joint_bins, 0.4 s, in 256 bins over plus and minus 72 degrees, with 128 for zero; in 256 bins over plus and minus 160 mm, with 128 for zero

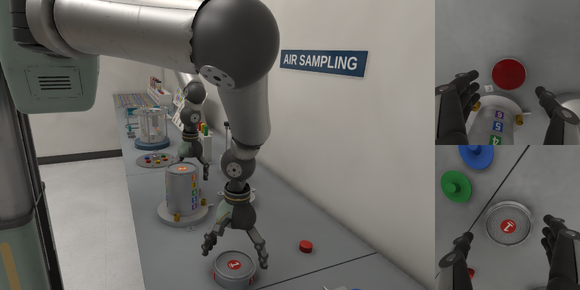R joints 85 56 -124 113 -55 -17 9, 400 -308 61, 1 -1 -100, -68 73 -1, 124, tips 0 -72 145, 23 70 147, 0 70 146, -23 70 147. L joints 88 24 -126 109 -56 -11 -21, 406 125 71, -3 1 -100, 97 -22 -3, 100, tips 0 60 145, 23 -58 147, 0 -58 147, -23 -58 147. Torso joints 856. Base. Camera 152 -817 527, 34 88 -32, 93 -36 2

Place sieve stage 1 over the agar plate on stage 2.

128 128 128 128 128 128 128 249 128 128 128 128 128 128 128 128 128 128 128 128 123 127 126 123 131 126 125 203 128 128 128 128 128 128 128 128 128 128 128 128 128 128 128 128
